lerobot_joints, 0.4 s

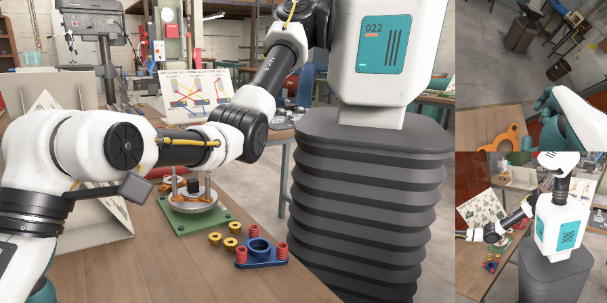R joints 48 8 60 14 -71 -13, 672 -283 83, 0 1 -100, 99 16 0, 29, tips 16 17 107, 16 77 108, 6 44 74, -10 40 66, -21 39 60. Torso joints 397. Base. Camera 770 -40 373, -87 -37 -33, -39 92 1
{"j1.pos": 48.0, "j2.pos": 8.0, "j3.pos": 59.7, "j4.pos": 14.2, "j5.pos": -71.2, "j6.pos": -13.3, "grip.pos": 30, "thumb_x.pos": 15.9, "thumb_y.pos": 16.7, "thumb_z.pos": 106.6, "index_x.pos": 16.0, "index_y.pos": 77.2, "index_z.pos": 107.5, "middle_x.pos": 6.3, "middle_y.pos": 43.5, "middle_z.pos": 74.3, "ring_x.pos": -10.1, "ring_y.pos": 40.5, "ring_z.pos": 66.1, "little_x.pos": -21.0, "little_y.pos": 39.2, "little_z.pos": 59.6, "t1.pos": 396.5, "forward.pos": 0.0, "left.pos": 0.0, "turn_left.pos": 0.0}

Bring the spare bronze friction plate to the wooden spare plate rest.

{"j1.pos": 47.0, "j2.pos": 8.3, "j3.pos": 52.9, "j4.pos": 15.2, "j5.pos": -63.4, "j6.pos": -15.2, "grip.pos": 30, "thumb_x.pos": 15.8, "thumb_y.pos": 16.4, "thumb_z.pos": 106.5, "index_x.pos": 15.6, "index_y.pos": 77.2, "index_z.pos": 107.5, "middle_x.pos": 6.3, "middle_y.pos": 43.5, "middle_z.pos": 74.4, "ring_x.pos": -10.2, "ring_y.pos": 40.4, "ring_z.pos": 65.9, "little_x.pos": -21.2, "little_y.pos": 39.1, "little_z.pos": 58.8, "t1.pos": 396.5, "forward.pos": 0.0, "left.pos": 0.0, "turn_left.pos": 0.0}
